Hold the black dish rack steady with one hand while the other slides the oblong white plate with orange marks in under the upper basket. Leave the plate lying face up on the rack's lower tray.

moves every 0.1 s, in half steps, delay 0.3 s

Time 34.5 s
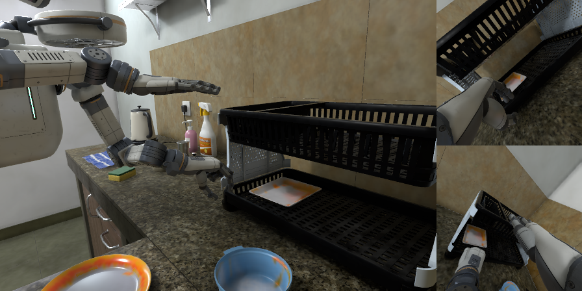C514 R482522416543589515586455525030t555604574i527643597m505653602r483642601l460623585e396494350 L503578431540590516416543467031t515476624i523430626m507431625r491459566l478461559e421555469

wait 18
Rr500499500
Rr500503496
done
